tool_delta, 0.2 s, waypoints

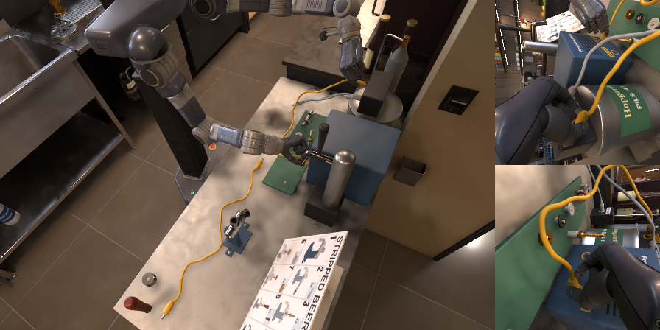R 122 831 572, 59 74 -32, 48 0 88, 5, tips 15 31 124, 16 57 126, 6 45 63, -10 43 56, -22 41 51. L 317 664 766, 53 78 -33, 52 0 86, 5, tips 15 -31 124, 16 -57 125, 7 -45 63, -10 -43 56, -22 -42 51. Base. Camera 893, -8 83 56, 100 9 0

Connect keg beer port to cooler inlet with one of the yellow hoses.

R500500501500501500495t504532485i507467482m500499500r500500500l500500500 L497503502499499499495t503468486i507532482m500500500r500500500l501500500 B500500500
